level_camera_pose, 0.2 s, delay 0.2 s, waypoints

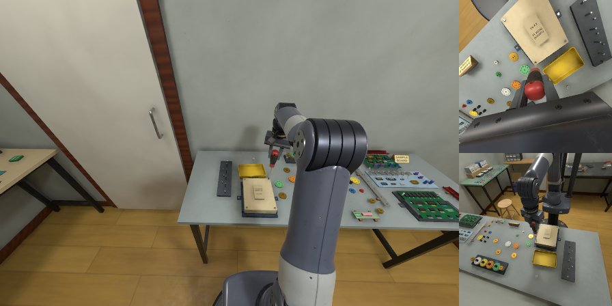R 214 479 550, 0 100 0, -94 0 35, 31. Base. Camera 1505, 0 64 77, 100 0 0
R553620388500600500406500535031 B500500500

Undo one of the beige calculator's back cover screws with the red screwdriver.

R553618388500600500410500543022
